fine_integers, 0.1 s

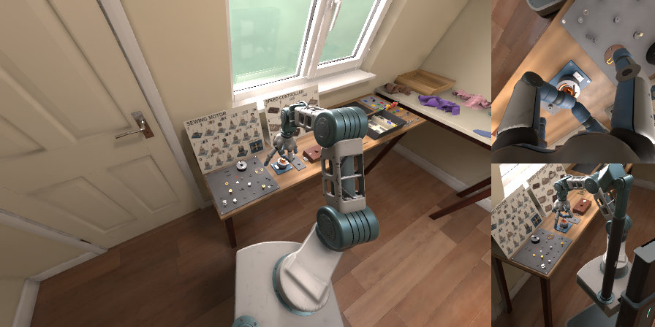R 608 -38 838, -1 -1 -100, 89 45 -1, 0, tips 0 -9 128, 98 0 155, 0 10 128, -97 0 156. Base. Head -1 50. Camera 17 162 1497, 64 -1 -77, -1 -100 0
60841,-3805,83767,16512,26725,-180,23,0,-938,12752,9792,0,15532,0,985,12755,-9750,0,15613,0,0,0,-114,8740

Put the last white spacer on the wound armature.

61053,-3965,83379,16529,26643,-177,0,0,-838,12652,10392,0,15232,0,785,12555,-10350,0,15213,16,0,0,-110,8742
